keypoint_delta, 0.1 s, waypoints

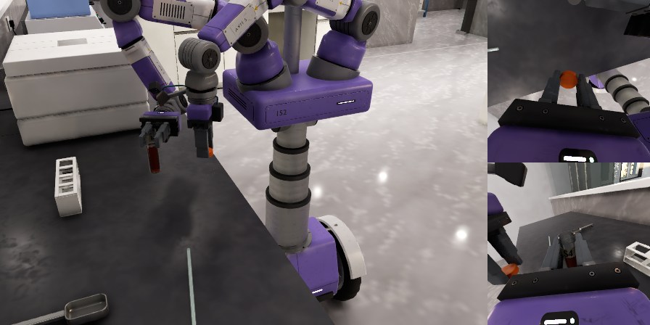R -225 428 874, -9 0 -100, -100 1 9, 26. L -97 452 875, 0 100 0, 15 0 99, 33. Camera 588, 0 49 87, 100 1 0

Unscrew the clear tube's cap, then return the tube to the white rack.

R488499504452501504504501503 L499522501497499468503499533
